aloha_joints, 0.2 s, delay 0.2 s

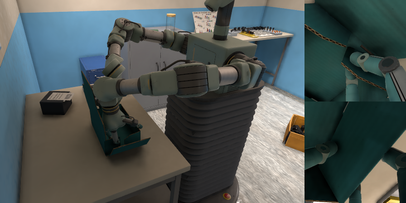R joints 107 12 -119 89 -108 93 -49, 530 -96 49, 6 -24 -97, 4 -97 25, 44, tips 0 -36 146, 22 13 147, -24 14 147. L joints 103 19 -117 75 -92 89 95, 561 120 47, -10 -1 -99, 30 95 -4, 66, tips 0 0 144, 96 -54 129, -7 -10 142. Torso joints 271. Base. Camera 726 757 602, -38 -78 -50, -91 42 3
[1.798, 0.329, -2.046, 1.310, -1.614, 1.557, 1.654, 0.47, 0.000, 0.000, 0.144, 0.096, -0.054, 0.129, -0.007, -0.010, 0.142, 1.863, 0.212, -2.084, 1.557, -1.886, 1.616, -0.851, 0.31, 0.000, -0.036, 0.146, 0.022, 0.013, 0.147, -0.024, 0.014, 0.147, 0.271, 0.000, 0.000, 0.000]

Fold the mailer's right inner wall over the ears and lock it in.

[1.792, 0.328, -2.048, 1.307, -1.615, 1.553, 1.653, 0.47, 0.000, -0.013, 0.135, 0.092, -0.052, 0.133, 0.004, 0.003, 0.133, 1.858, 0.217, -2.088, 1.560, -1.890, 1.611, -0.849, 0.27, 0.000, -0.036, 0.146, 0.015, 0.008, 0.147, -0.024, 0.014, 0.147, 0.271, 0.000, 0.000, 0.000]
